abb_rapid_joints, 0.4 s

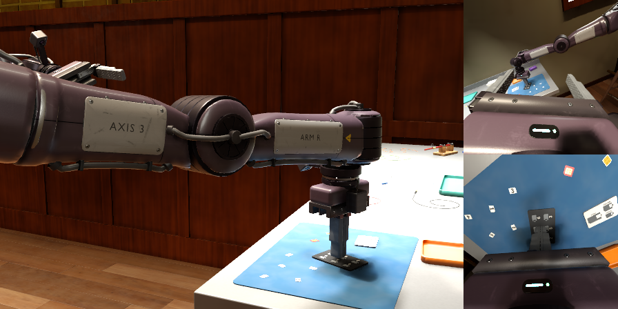R joints 75 19 3 13 -59 -87 146, 680 -375 22, 0 0 -100, 96 -28 0, 0. L joints 74 54 -63 96 -33 53 -131, 520 46 304, -10 -99 -7, -92 12 -38, 110. Torso joints 668. Camera -146 -679 340, 83 53 -17, 54 -84 0
T_ROB_R: MoveAbsJ [75.0,19.5,2.5,13.1,-59.1,-87.2,145.8], vmax, fine, tool0;
T_ROB_R: g_MoveTo 0.0;
T_ROB_L: MoveAbsJ [74.3,54.3,-63.0,96.3,-32.5,53.1,-131.1], vmax, fine, tool0;
T_ROB_L: g_MoveTo 110.0;
Set_torso [667.9];

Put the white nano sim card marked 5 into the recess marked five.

T_ROB_R: MoveAbsJ [77.4,19.5,3.9,11.9,-60.9,-89.7,147.3], vmax, fine, tool0;
T_ROB_L: MoveAbsJ [74.5,54.4,-63.1,96.2,-32.4,53.1,-131.0], vmax, fine, tool0;
Set_torso [646.3];
